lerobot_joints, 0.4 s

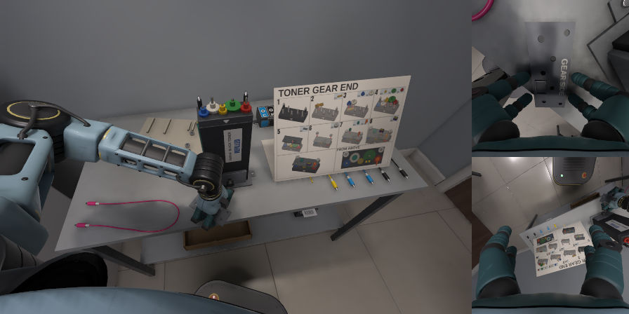R joints 158 49 -117 94 -45 115 135, 362 -250 496, 0 0 -100, 0 100 0, 112, tips 19 -66 131, 19 66 131, -19 66 131, -19 -66 131. L joints 80 46 -113 122 -113 69 65, 343 141 2, 0 0 -100, 96 -29 0, 55, tips 19 35 118, 19 -36 118, -19 -36 118, -19 36 118. Torso joints 622. Base. Camera 125 18 594, 59 15 -79, 25 -97 0
{"right_j1.pos": 158.5, "right_j2.pos": 48.5, "right_j3.pos": -116.5, "right_j4.pos": 93.9, "right_j5.pos": -44.8, "right_j6.pos": 114.6, "right_j7.pos": 134.9, "right_grip.pos": 100, "right_thumb_x.pos": 18.6, "right_thumb_y.pos": -65.9, "right_thumb_z.pos": 131.2, "right_index_x.pos": 18.6, "right_index_y.pos": 65.7, "right_index_z.pos": 131.2, "right_middle_x.pos": -18.6, "right_middle_y.pos": 65.7, "right_middle_z.pos": 131.2, "right_ring_x.pos": -18.6, "right_ring_y.pos": -65.7, "right_ring_z.pos": 131.2, "left_j1.pos": 79.7, "left_j2.pos": 45.9, "left_j3.pos": -112.5, "left_j4.pos": 121.7, "left_j5.pos": -113.1, "left_j6.pos": 69.2, "left_j7.pos": 64.6, "left_grip.pos": 49, "left_thumb_x.pos": 18.6, "left_thumb_y.pos": 35.5, "left_thumb_z.pos": 117.9, "left_index_x.pos": 18.6, "left_index_y.pos": -35.6, "left_index_z.pos": 118.4, "left_middle_x.pos": -18.6, "left_middle_y.pos": -35.6, "left_middle_z.pos": 118.3, "left_ring_x.pos": -18.6, "left_ring_y.pos": 35.8, "left_ring_z.pos": 118.1, "t1.pos": 622.0, "forward.pos": 0.0, "left.pos": 0.0, "turn_left.pos": 0.0}

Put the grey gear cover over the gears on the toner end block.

{"right_j1.pos": 158.3, "right_j2.pos": 48.4, "right_j3.pos": -116.6, "right_j4.pos": 93.7, "right_j5.pos": -44.9, "right_j6.pos": 114.5, "right_j7.pos": 134.8, "right_grip.pos": 100, "right_thumb_x.pos": 18.6, "right_thumb_y.pos": -65.8, "right_thumb_z.pos": 131.2, "right_index_x.pos": 18.6, "right_index_y.pos": 65.7, "right_index_z.pos": 131.2, "right_middle_x.pos": -18.6, "right_middle_y.pos": 65.7, "right_middle_z.pos": 131.2, "right_ring_x.pos": -18.6, "right_ring_y.pos": -65.7, "right_ring_z.pos": 131.2, "left_j1.pos": 79.2, "left_j2.pos": 45.6, "left_j3.pos": -112.7, "left_j4.pos": 121.2, "left_j5.pos": -113.6, "left_j6.pos": 68.7, "left_j7.pos": 64.7, "left_grip.pos": 30, "left_thumb_x.pos": 18.6, "left_thumb_y.pos": 25.3, "left_thumb_z.pos": 113.6, "left_index_x.pos": 18.6, "left_index_y.pos": -21.1, "left_index_z.pos": 113.3, "left_middle_x.pos": -18.6, "left_middle_y.pos": -20.6, "left_middle_z.pos": 113.3, "left_ring_x.pos": -18.6, "left_ring_y.pos": 20.6, "left_ring_z.pos": 113.0, "t1.pos": 621.8, "forward.pos": -0.1, "left.pos": 0.0, "turn_left.pos": 0.0}
